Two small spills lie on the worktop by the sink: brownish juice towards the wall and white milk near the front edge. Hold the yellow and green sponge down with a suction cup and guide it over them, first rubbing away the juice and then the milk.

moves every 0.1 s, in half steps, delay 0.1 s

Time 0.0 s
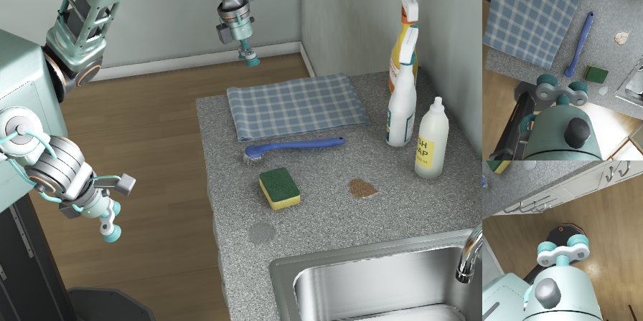C541 R428708450522594526510524403040e354643400 L490705567520598491532484407040e434623524

hold
Le489486514
Le469464538
Le457452556
Le455454566
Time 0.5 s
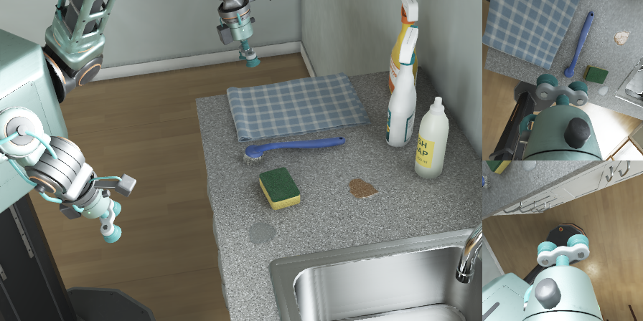C541 R428709450522594526510524403040e354643400 L490705567520598491532484407040e431620528

Le458458571
L500500500e462464574
Le467470579
L500504490e475480560
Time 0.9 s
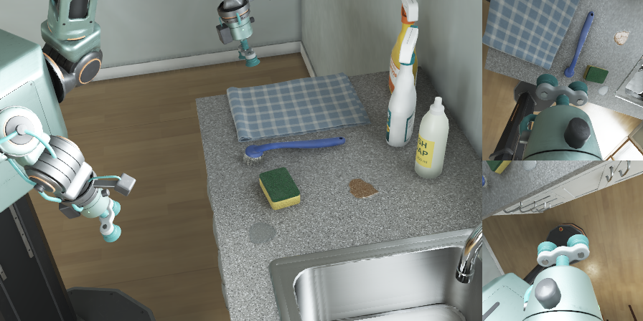C541 R428708450522594526510524403040e354643400 L490705567520598490532484407040e422611542

L500510473499502496500
L501520449498506491500
L501532420499508487500
L502540404501510484500
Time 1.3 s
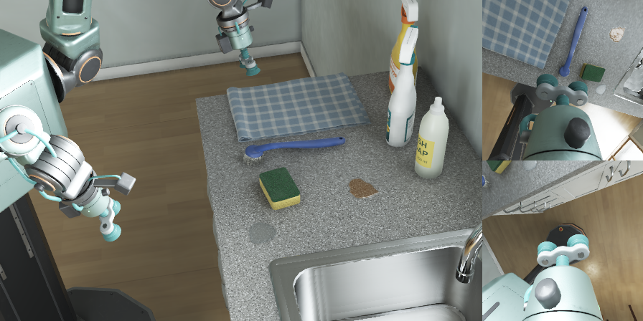C541 R428708451522594526510524403040e354643400 L490708560524596489529482406040e419609548

L503544402503512484500
L503548402505512485500
L504550407509510488500
L503556409511510488500
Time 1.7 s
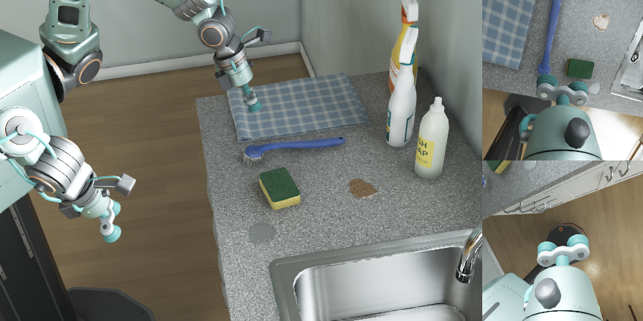C541 R428708451522594526510524403040e354643400 L491718539533594490519483403040e419613534

L503560413514508491500e505542421
L501568420516508493500e518538447
L501578431517508496500e536536465
L502574451515506497500e543532479
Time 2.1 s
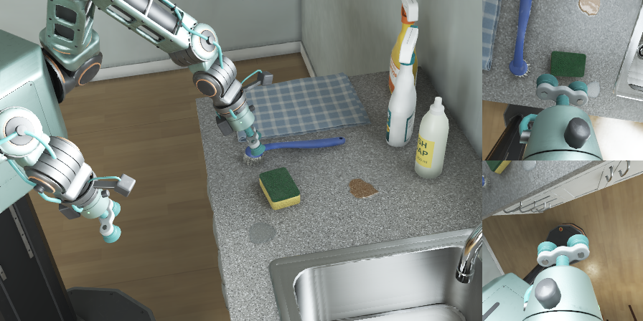C541 R428709450522594526510524403040e354643400 L491732521538592498512493401040e421621518

L502556474511504498500e541524492
L500534492506502499500e528514502
Le514506503
hold
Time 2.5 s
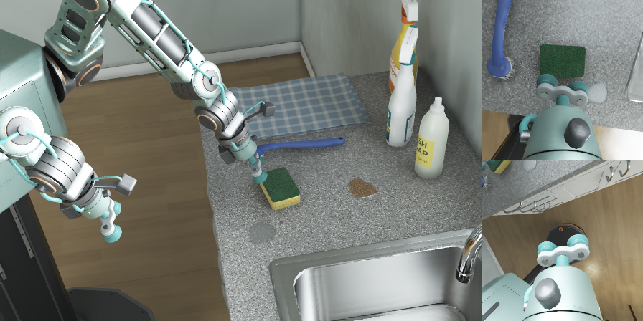C541 R428709450522594526510524403040e354643400 L492743515539592504510500400040e430627515

hold
L500500500
L508502502
L520506504
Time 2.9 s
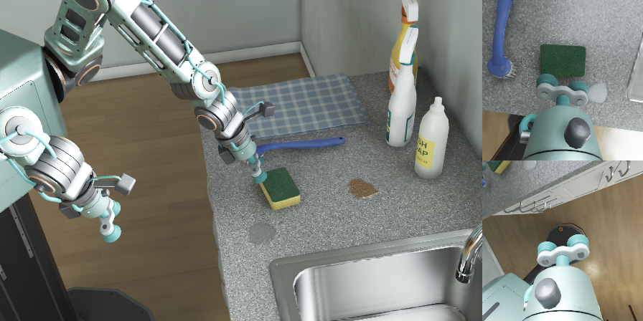C541 R428708450522594526510524403040e354643400 L491742515539592504510500400040e430627515

L531512507
L539518508
L541524509
L539530508
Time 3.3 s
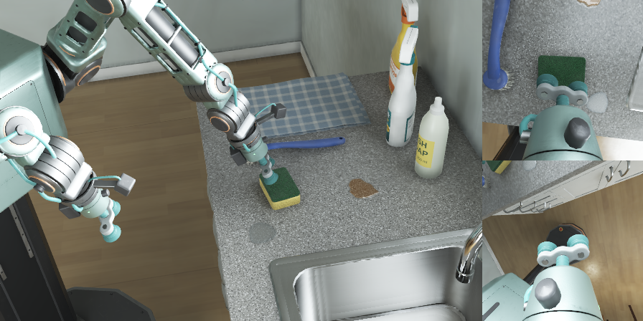C541 R428708450522594526510524403040e354643400 L498745517539592504510500400040e435629516

L529534506
L518536504
L508530502
L502520500
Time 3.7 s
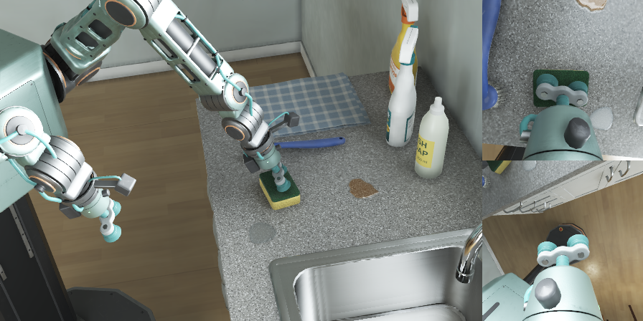C541 R428708451522594526510524403040e354643400 L504753518539592504510500400040e443636516

L500510500
L498506500
hold
hold
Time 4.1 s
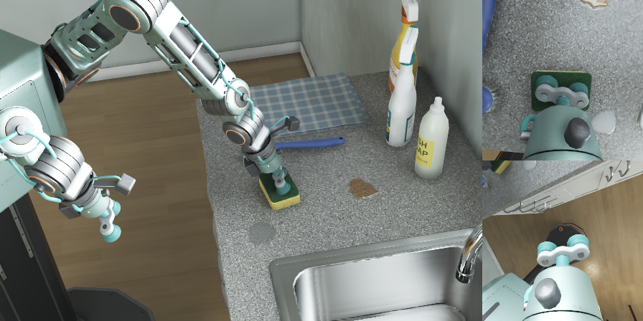C541 R428708451522594526510524403040e354643400 L504755518539592504510500400040e445638515

hold
L514502501
L534504501
L558504496500500498500
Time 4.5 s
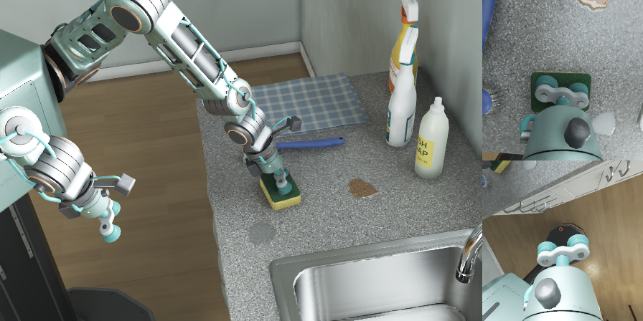C541 R428708450522594526510524403040e354643400 L506755518539592504510500400040e445638515

L577502492501500496500
L582502489501500494500
L584502490
L584500490501500494500
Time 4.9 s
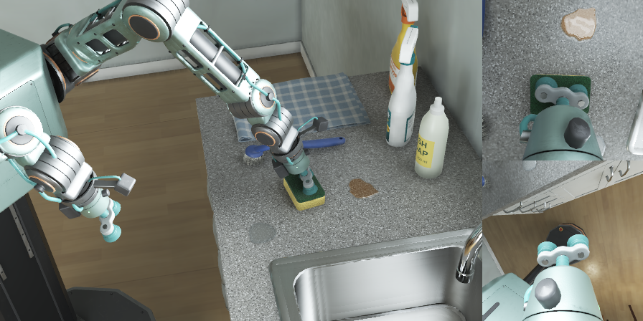C541 R428708451522594526510524403040e354643400 L521755516541591504510500400040e452643517

L584500490
L582502491499500496500
L582502491499500494500
L570502491
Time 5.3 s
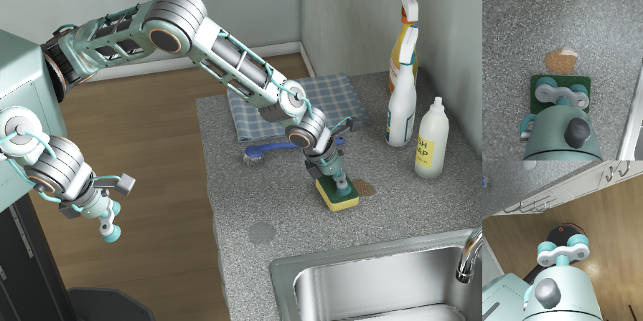C541 R428708450522594526510524403040e354643400 L539755514543590504510500400040e459651519

L554502495
L529500517
L508500539
L499502551e508486528
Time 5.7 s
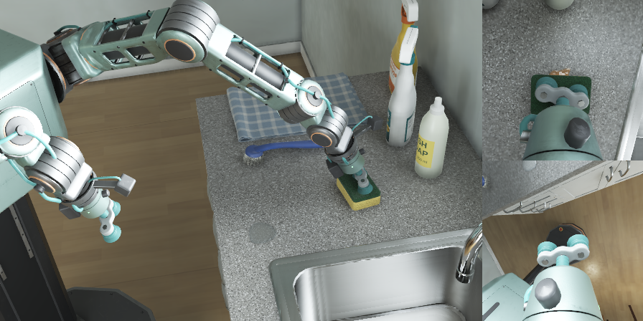C541 R428709450522594526510524403040e354643400 L549755516545589505510500400040e464658521

L500502547
L513502517
L527502479
L531504460
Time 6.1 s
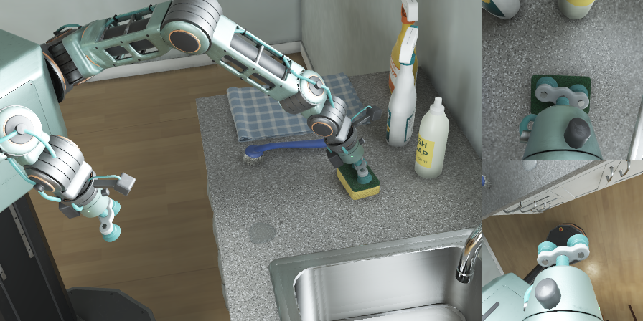C541 R428708451522594526510524403040e354643400 L550755522545589504510500400040e466657525

L527502461500500502500
L510504492499500514500
L494504525496500530500
L482506543496500538500
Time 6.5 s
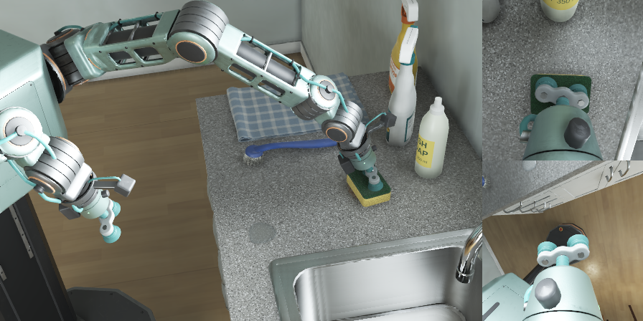C541 R428709450522594526510524403040e354643400 L554755517538592504510500400040e468662525

L478506544495500540500
L472506514495500540500
L468506485496500536500
L461504471497500524500
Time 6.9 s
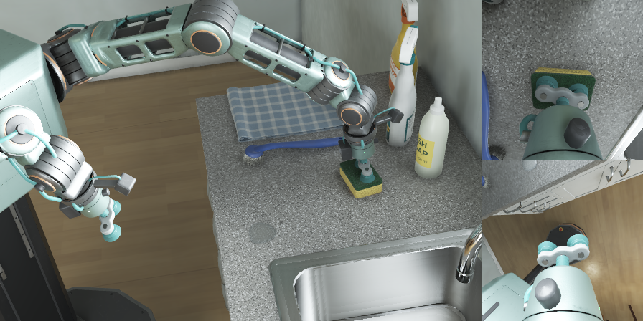C541 R428708451522594526510524403040e354643400 L549756523511599501510500400040e474664536

L451502469
L440500465
L431500459
L430502456
